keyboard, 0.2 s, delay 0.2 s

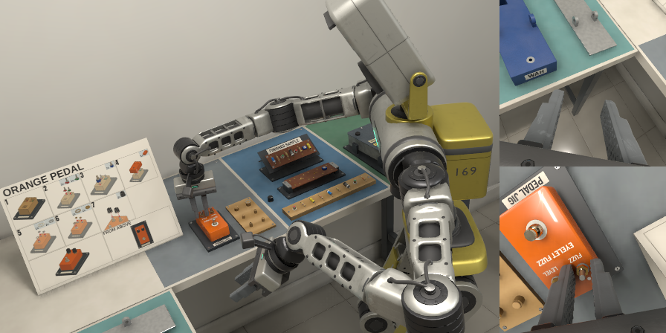R -267 921 1246, 0 100 0, -99 0 -16, 18. L -135 820 830, -72 68 14, 19 0 98, 39. Base. Camera 982, -7 53 84, 99 14 0

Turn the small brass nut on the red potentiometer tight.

R> q25
